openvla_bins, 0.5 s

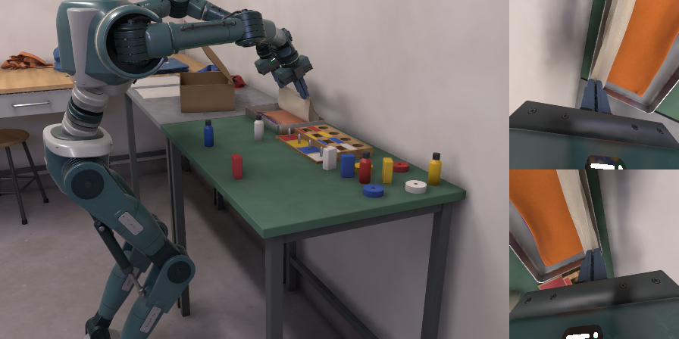R 168 -252 1896, 41 78 47, 83 -54 17, 2. L 100 -313 2062, 42 78 47, -82 54 -17, 2. Base. Camera 1305, -1 -94 -34

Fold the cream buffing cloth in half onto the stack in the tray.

103 155 126 125 125 136 9 103 155 126 125 126 134 0 128 128 128
